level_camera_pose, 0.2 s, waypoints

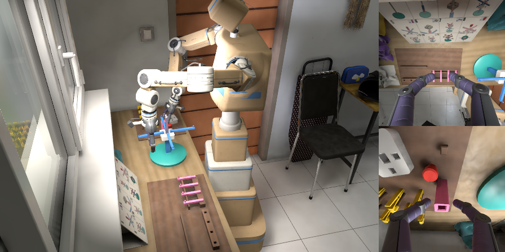R -164 1096 1638, -41 91 -11, 25 0 -97, 45, tips 0 -31 146, 0 30 146. L -163 827 1058, -1 100 0, -25 0 97, 27, tips 0 22 146, 0 -22 147. Base. Camera 1177, 0 57 82, 100 1 0
R459774659459591489525500403045t500500500i500500500 L459707515499600500475500597027t500500500i500500500 B500500500

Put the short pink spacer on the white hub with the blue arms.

R459774659459591489525500403036t500505500i500495500 L459707515499600500475500597028
